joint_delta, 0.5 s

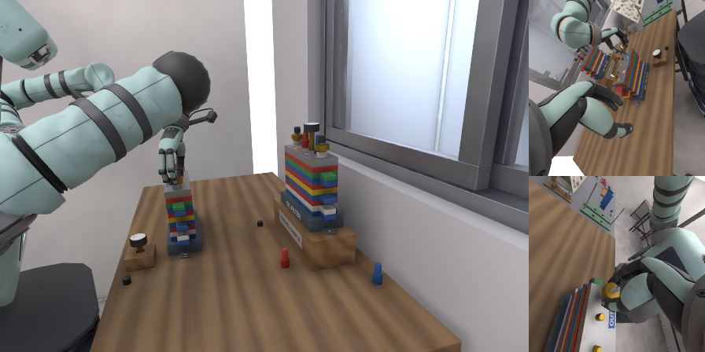R joints 131 22 -90 76 -102 148 -25, 413 31 981, 1 0 -100, -70 -71 -1, 26, tips 13 18 104, 20 57 105, 6 57 106. L joints 99 127 -64 122 -63 83 117, 371 339 1042, 0 0 -100, -50 87 0, 34, tips 13 -16 104, 20 -62 105, 5 -63 105. Torso joints 138. Base. Camera 222 -668 1180, 50 82 -28, 85 -53 -5

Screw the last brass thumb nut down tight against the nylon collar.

R487515507492565459621481t502522494i499490497m499488496 L502500504498499505501501t500500500i500500500m500500500 T498 B500500500
